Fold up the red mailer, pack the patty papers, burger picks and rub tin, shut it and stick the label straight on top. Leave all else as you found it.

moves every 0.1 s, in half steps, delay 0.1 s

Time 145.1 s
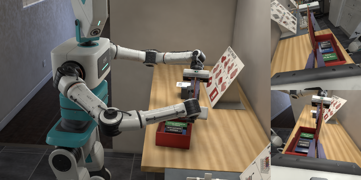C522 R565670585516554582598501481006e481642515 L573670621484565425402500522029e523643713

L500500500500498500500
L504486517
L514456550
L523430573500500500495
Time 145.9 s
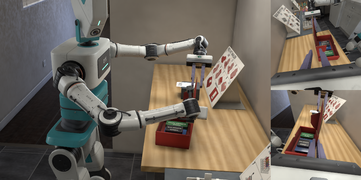C522 R565670585517554582598500480006e481642514 L581651636485564425402500520026e526629710

L517458410
L492474393e511476440
L482480389
L477484389
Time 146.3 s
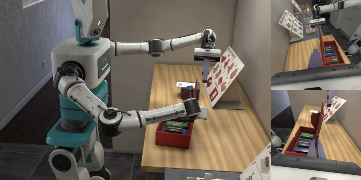C522 R565670585516554582598500480006e481642515 L584642617484565425402500521000e529622694

L472492388
L470502391
L465508393
L457508417
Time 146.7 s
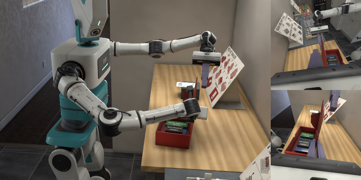C522 R565670585516554582598500480006e481642515 L577641592484565426402500521000e529622681

L442498466e503516530
L438496506e504522561
R499500501500500497500 L443506518
R497500500498502493500 L447520514
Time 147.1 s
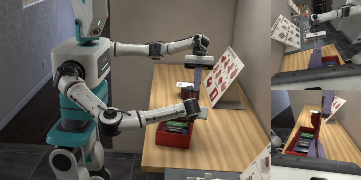C522 R565671586516554582598499482007e481642514 L565641585486565425402501520000e530627690

R496500499498504487500 L445532512
R492502500499504480500 L437546516
R487502502496504475500 L429556516
R485504502496502472500 L427560515501504499500
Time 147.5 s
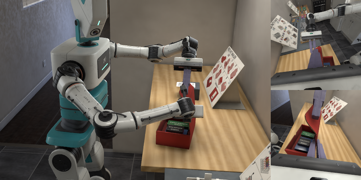C522 R562671586524554580597485481007e473644509 L553647589486564424402502519000e528635701

R483506501496502469500 L428560513501506490500
R483508501496504466500 L437562513499512480500
R478512504494500465500 L458562513497518468500e481530542
R479512502496500466500 L466562510497522462500e482526535
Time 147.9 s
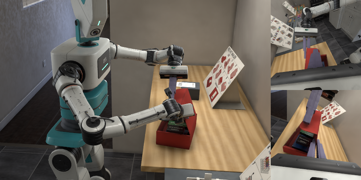C522 R557672587538550577590460482006e462647504 L540658591490564424404514524000e524642710

R479514502496500466500 L475560510497522462500
R483512501496500475500 L482550508500518470500
R492506500498500490500 L493530505501510484500
hold
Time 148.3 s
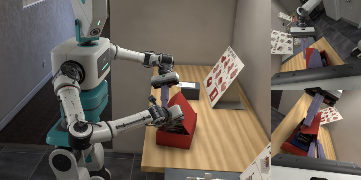C522 R554675588549544575578439484006e454648501 L535667593496563422415538536000e521647715

R500500500501500501500
hold
hold
R492506500499500486500 L497530503502508486500
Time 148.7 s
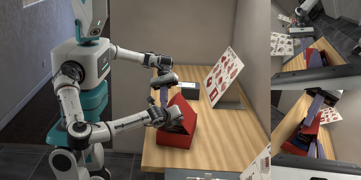C522 R554675588549544575578439484006e454648501 L535668593495563422416539536000e521647715

R485514502496500472500 L492550506500516470500
R480518504494500468500 L489556509500516467500
R480520504494498468500 L493552507500514470500
R482520505496496469500 L497550506502510480500
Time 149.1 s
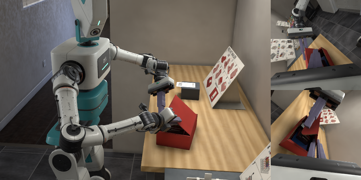C522 R551679588560534573560421487006e446652500 L532677594500562421431557545000e518651719

R483520506496498472500 L500544506504506490500
R483520506495498473500 L500542506
R486520506495498476500 L502538504
R486518506496496478500 L500536506501498499500
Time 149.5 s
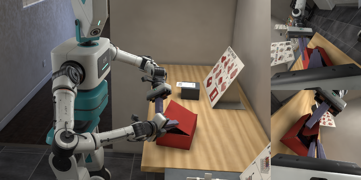C522 R549682588566523571540409492006e439659502 L530685594500562422435559547000e516655720

R489516506498496482500 L500532506
R490512505498498490500 L503522506
hold
hold
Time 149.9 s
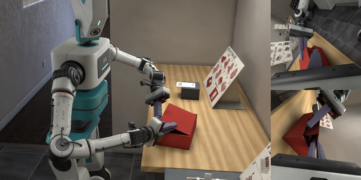C522 R548684588568517571531405493006e435666506 L529688594500562421435560547000e514656720

L495478517505490518500e505482513
L485448535504480537500e504468525
L498430550505476539500
L515438557506480541500
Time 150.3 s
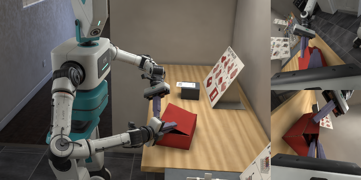C522 R547684589568517571531405493006e435666506 L527679601496563423419543539000e514651725

R497506503 L540454551506480544500
L560474538506478546500
L564510513508476545500
R497506503500498503514 L555542490509480541500
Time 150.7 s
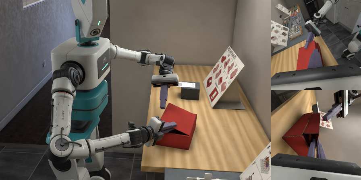C522 R547684589568517571531405493006e435666506 L538674608487564424404512526000e516647726

L532536489505488524500
L511516497
L503506500501498499500
R497498497
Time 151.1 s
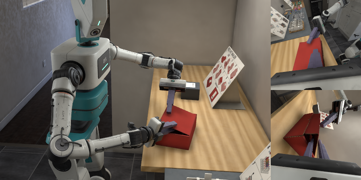C522 R547685589568518572532405493021e435666506 L542678607484564425402500521000e517649722

R479492475
R460488452
R449486440 L500504500
R449486440e433470487
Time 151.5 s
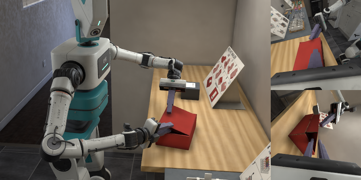C522 R539683580568518572532406493020e425662504 L542678607484564425402500521000e517649722

R451488441e437468491
R455488445e440472497 L500506500
R472492466e465484500 L494524500
R490498488e489496501 L490540502
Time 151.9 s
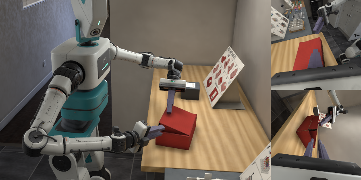C522 R530680569567518572532406494020e413656502 L542680607484565425402500521000e517650722

Re499502501 L493530502
hold
hold
hold
L497514500
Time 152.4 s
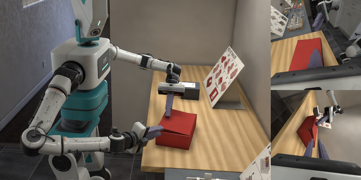C522 R530680569567518572532406493020e413656502 L541684607485565425402501521000e516651723

L496526502
L497528500
L500524500
L500514500
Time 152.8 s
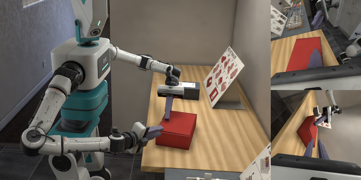C522 R530680569567518572532406493020e413656502 L540688607484565425402501521000e514654723

hold
hold
hold
R517498491500500521496 L504480517498498493500
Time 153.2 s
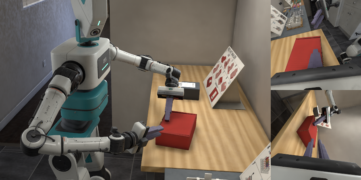C522 R530680569567518572532406493020e413656502 L540689607485564425402501521000e514654723

R532494480500504541500e560422458 L507454531498498485500
R538492473498506550493e559436468 L516442542495498476500
R536492473498510550500e556472486 L526454551493498469500
R536492473498512550493e558504499 L537466561491496462510
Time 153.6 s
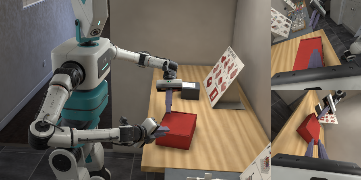C522 R538679564560540569562422492013e426644496 L544679616497563422403519518000e510649733

R541492473497516554500e573530509 L540478575491494457507
R545492468493520558500e594530516 L541490589492494452510
R548490468491526560500 L537502596495494449500
R548488468490528558497 L531512599498492449508
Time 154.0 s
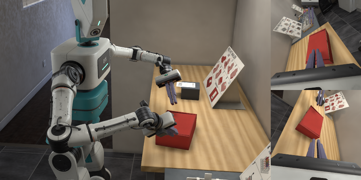C522 R547677558546566559587454484009e445649499 L552676635523555420416553512010e494644750

R548488468486530557500 L530516598501490449500
R547490470485532554495 L530516595502490450514
R537490474486528542500 L525514580504492460500
R525494482487520529500 L518510557505494474500
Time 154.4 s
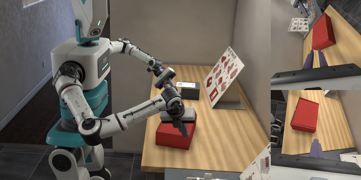C522 R557675552527586544593487467000e470644507 L558680655546544423439579508019e478635761

R521496486490516520500 L513506542503494479500
R519496488491516519500 L513506539502494480500
R518496489491514519500 L512506541503496481505
R511498494495508512500 L512506538505496483500
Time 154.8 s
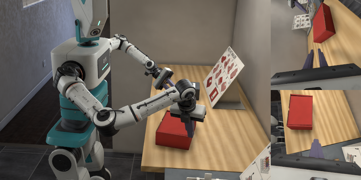C522 R561674549518592535590499456000e480639513 L561681664555538426451587508024e473631763

L510506531504496484500
L508506527502496486500
R500500500499500499500 L508508529504494484500
L509506532505494486500
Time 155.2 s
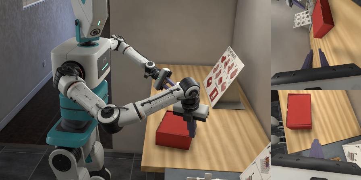C522 R562674548517593534589500455000e481638513 L563682670562533429461592509024e467635764

L508504529504496487500
L510506531504494484506
L518508554507490474500
L525512580511486464500
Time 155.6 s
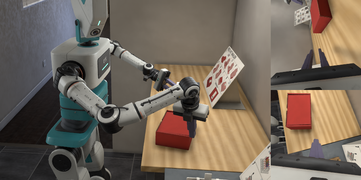C522 R562674548517593534589500455000e481638513 L566683679569527433473596511028e458645763

L518512563510488474500
L505506524504494490500
R501500499
hold
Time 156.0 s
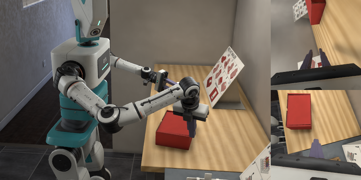C522 R562674548517593534589500455000e481638513 L568685687576521438485598514030e450656759

hold
hold
hold
B497500504
B487500517
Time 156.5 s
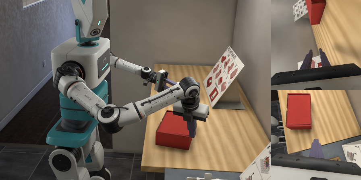C522 R562674549517593534590500456000e481638514 L568685688576521439484598513030e449656759

B473499535
R496496504 L496498504 B462498548
R496496504 B460498551
B467499543
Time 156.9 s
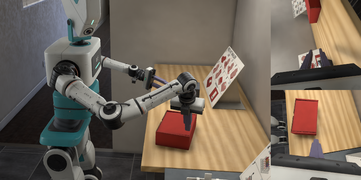C522 R557674569512593536595500468000e482638523 L545685707583520449483598511030e418656762

B480500526
hold
R504502496 L504502496
hold
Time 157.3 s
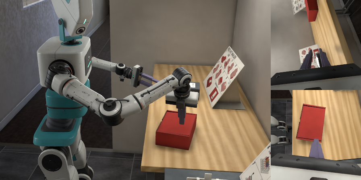C522 R555674575511593536596500472000e481638527 L537685713586521453482598510030e407656762

R499500499
L499498501
hold
hold
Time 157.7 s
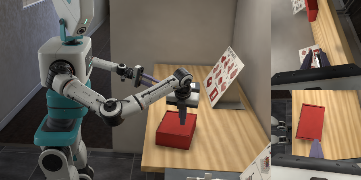C522 R555674575511593536596500472000e481638526 L537685713586521453482598510030e408656762

hold
hold
L521500533
L544502565
L554502577
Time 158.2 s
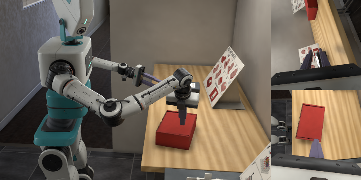C522 R555674575511593536596500472000e481638526 L542685720586521453482598510030e411658762

L553500578
L552500577
L548500571e550502502
L530500544e530496503
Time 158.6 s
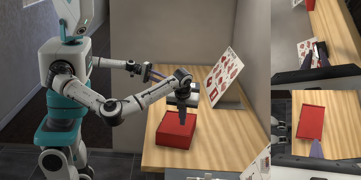C522 R555674575511593536596500472000e481638526 L553685736585520452482598510030e421661761

L509500517
hold
hold
L530508484499498501495
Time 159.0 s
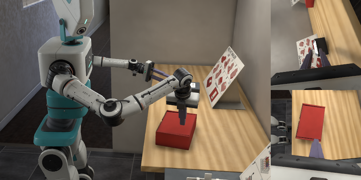C522 R555674575511593536596500472000e481638526 L554685738586521452482598510030e422661761

L561514472499498501492
L562514470
L547512475
L530508482501500499497
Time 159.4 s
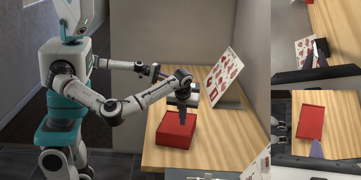C522 R555674575511593536596500472000e481638526 L566688732586521453482598510022e434665758

L518504489
L510502495
hold
hold
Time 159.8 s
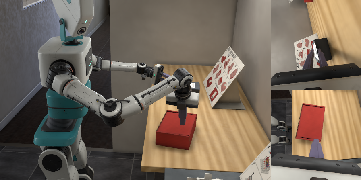C522 R555674575511593536596500472000e481638526 L569689731586520453482598510019e436666757

L499500501500500500481
hold
hold
L500504500501500501500
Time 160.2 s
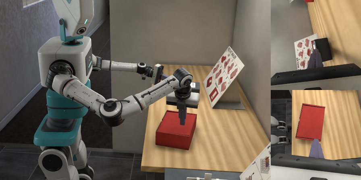C522 R555674575511593536596500472000e481638526 L569688731586520453483598509000e436666757

hold
hold
R480500536500490500500 L469476507
R459500574500480500500 L441446511
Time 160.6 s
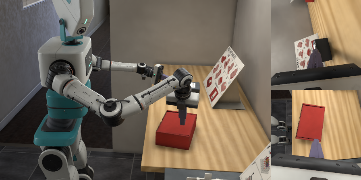C522 R553674578509593537597500474000e482639527 L566687731586520453482598509000e434664758

R450498590499474499500 L441418508
R451498586500474500500 L458410502
R456502584500476503500 L456416498
R458502578501478501500 L440428497e440464513
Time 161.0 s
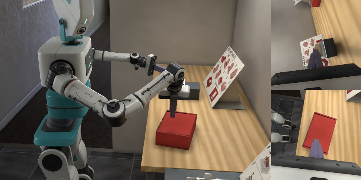C522 R543674597503593537600500493000e485641532 L555669733586521453482598510000e422648767

R471498552500486500500 L429434498e432502495
R489498517500494500500 L428438502e430512488
R500500500 L455460502
L483486501
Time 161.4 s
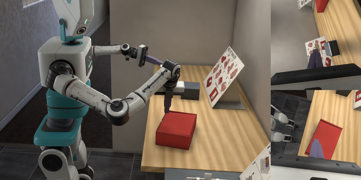C522 R539674603500593537600500500000e486642534 L541656732586521453482598510000e409648766

L499498501
hold
hold
B504500507
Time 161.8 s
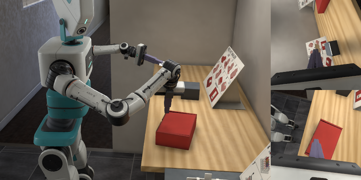C522 R539674604500593537600500500000e486642534 L541656732586521453482598510000e408649766

B510500520
L500502503 B517501535
R502502504 B523501548
B528501559
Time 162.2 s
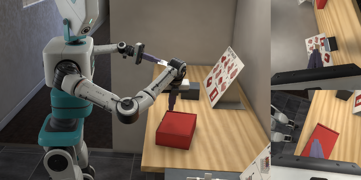C522 R548674617497593537600500510000e502642543 L537656745590521461481598508000e402649765

L500500503 B532502567
R501500501 B534502571
B534502571
B532502567
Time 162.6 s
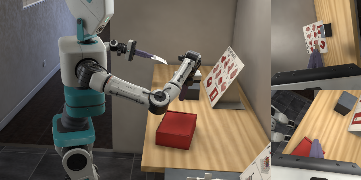C522 R563674648489593536595500530000e534642566 L525656771596521481480598504000e389649762

B529502560
B525501551
L501500499 B519501539
R500498497 B511501525
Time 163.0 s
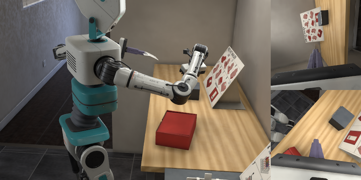C522 R570674674483593533589500545000e554642588 L513656789598521497479598501000e380649758

L500498497 B504500510
R498498496 L500498497 B500500496
B499500483
B500500471
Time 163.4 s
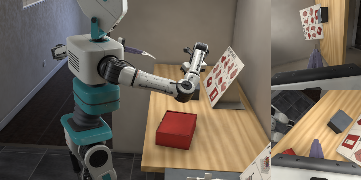C522 R571674673483593533589500545000e554642587 L515656789598521496479598501000e381649759

R501500499 L503500500 B500500461
L503500497 B500500452
R500500497 B499500443
L501500499 B499500436
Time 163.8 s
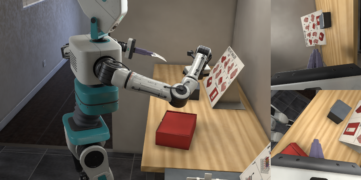C522 R574674654488593536595500532000e545642571 L535656777596521482480598504000e399649766

B499500430
B499500426
B499500424
R500500497 B499500423
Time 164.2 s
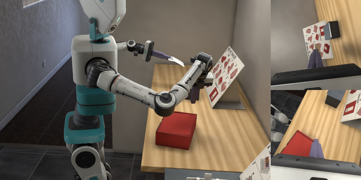C522 R573674624497593537600500510000e527642550 L563656752590521461481598508000e427649773

B499500424
R500500500 B499500428
B499500433
B499500440
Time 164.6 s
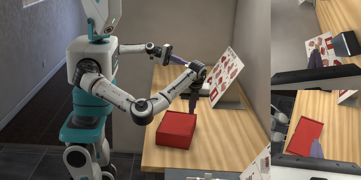C522 R565674595505593537599500487000e504642533 L584656722579521442483598512000e456648772

B500500448
B500500457
R501500501 B499500466
R500500503 L499500501 B499500478
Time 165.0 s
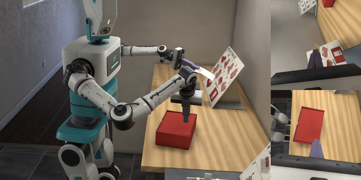C522 R558674578510593536596500474000e488642525 L593656702570521432485598514000e474648769

L497500503 B500500490
R502500504 L499500504
hold
R500500500
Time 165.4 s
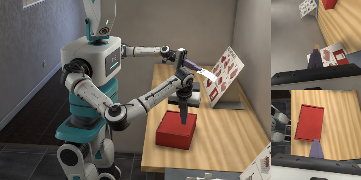C522 R557674577511593536596500472000e486642525 L594656700569521431485598515000e476649768

hold
hold
hold
L487498458500498503500
L475494418500496503500
